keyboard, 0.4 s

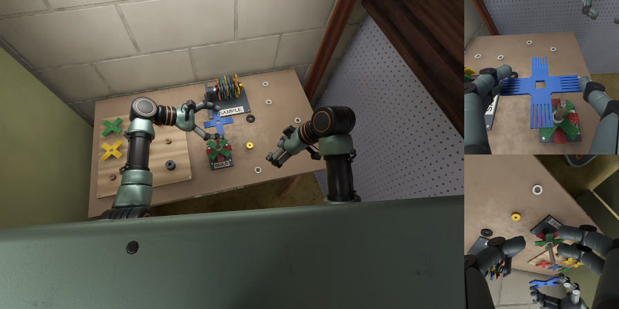R 139 624 293, -38 92 11, -51 -11 -85, 36, tips 0 -27 129, 12 26 131, -12 25 130. L -51 613 401, 86 47 18, 16 9 -98, 90, tips 0 56 146, 12 -45 147, -12 -58 147. Base. Head -4 66. Camera 809, 0 91 41, 100 0 0

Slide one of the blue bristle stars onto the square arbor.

R> a5 f19 w1 L> a3 f6 s16 x15
